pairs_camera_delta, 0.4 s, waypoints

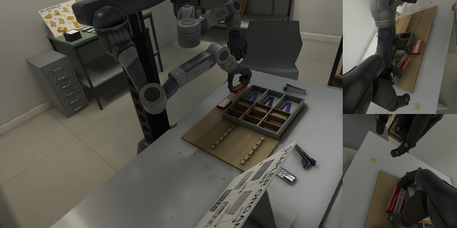R 300 -125 1035, 17 77 61, 85 -42 31, 60, tips 15 10 124, 24 84 125, 6 85 125, -10 40 60, -21 40 55. L 294 -246 1083, 16 78 61, -2 -61 79, 24, tips 15 -20 124, 15 -75 126, 6 -43 75, -10 -40 66, -21 -39 60. Base. Camera 1397, -16 -78 -61

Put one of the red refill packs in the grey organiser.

R: position x=+31 y=+41 z=-74 rotation rx=+4.7 ry=+21.6 rz=+17.4 grip=-15 thumb thumb_x=+1 thumb_y=+11 thumb_z=-1 index index_x=-1 index_y=-7 index_z=+0 middle middle_x=+0 middle_y=-5 middle_z=-1 ring ring_x=+0 ring_y=+1 ring_z=-3 little little_x=+0 little_y=+0 little_z=-2 | L: position x=+0 y=+0 z=+0 grip=-1 thumb thumb_x=+0 thumb_y=+0 thumb_z=+0 index index_x=-1 index_y=+0 index_z=-1 middle middle_x=+0 middle_y=+1 middle_z=+0 ring ring_x=+0 ring_y=+0 ring_z=+0 little little_x=+0 little_y=+0 little_z=+0 | base forward=+0 left=+0 turn_left=+0.0
